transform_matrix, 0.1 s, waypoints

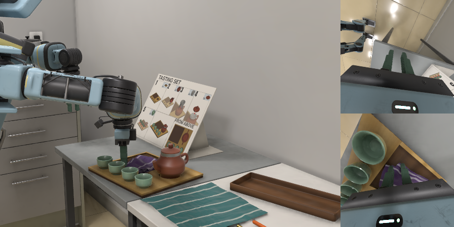R 466 -185 22, -1 -6 -100, 50 86 -6, 19. L 438 217 135, 0 -2 -100, 99 12 0, 22. Base. Camera -211 -1598 579, 51 83 -24, 85 -52 0
right matrix: -0.865 0.501 -0.014 0.466 0.501 0.864 -0.059 -0.185 -0.018 -0.058 -0.998 0.022; gripper: 0.019
left matrix: -0.122 0.992 0.001 0.438 0.992 0.122 -0.017 0.217 -0.017 -0.002 -1.000 0.135; gripper: 0.022
base: 0.000 0.000 0.000

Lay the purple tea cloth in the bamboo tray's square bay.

right matrix: -0.860 0.510 -0.022 0.467 0.511 0.858 -0.061 -0.185 -0.012 -0.063 -0.998 0.021; gripper: 0.013
left matrix: -0.122 0.992 0.001 0.439 0.992 0.122 -0.017 0.217 -0.017 -0.001 -1.000 0.135
base: 0.000 0.001 0.000
